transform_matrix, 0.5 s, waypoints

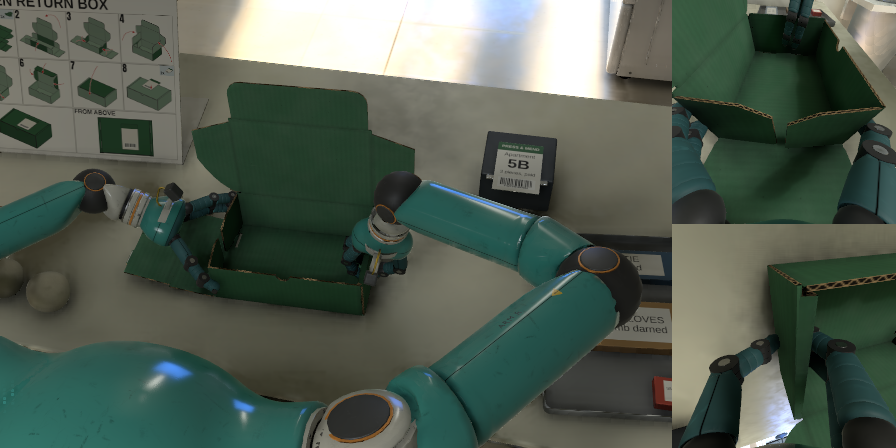R 537 -119 36, 19 25 -95, -5 97 25, 4, tips 0 -12 145, 12 9 146, -12 11 144. L 533 115 40, 6 -90 -42, -100 -6 1, 126, tips 0 86 138, 12 -96 133, -12 -90 136. Base. Camera -245 -333 1061, 63 21 -75, 25 -97 -6
right matrix: -0.981 -0.051 0.185 0.537 -0.003 0.967 0.253 -0.119 -0.192 0.248 -0.949 0.036; gripper: 0.004; thumb: 0.000 -0.012 0.145; index: 0.012 0.009 0.146; middle: -0.012 0.011 0.144
left matrix: 0.034 -0.998 0.055 0.533 -0.421 -0.065 -0.905 0.115 0.907 0.008 -0.422 0.040; gripper: 0.126; thumb: 0.000 0.086 0.138; index: 0.012 -0.096 0.133; middle: -0.012 -0.090 0.136
base: 0.000 0.000 0.000

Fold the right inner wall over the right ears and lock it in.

right matrix: -0.981 -0.053 0.185 0.536 -0.004 0.966 0.258 -0.118 -0.193 0.253 -0.948 0.036; gripper: 0.000; thumb: 0.000 0.007 0.136; index: 0.012 -0.004 0.141; middle: -0.012 -0.005 0.137
left matrix: 0.036 -0.998 0.055 0.532 -0.420 -0.065 -0.905 0.114 0.907 0.009 -0.421 0.040; thumb: 0.000 0.057 0.148; index: 0.012 -0.078 0.142; middle: -0.012 -0.056 0.149
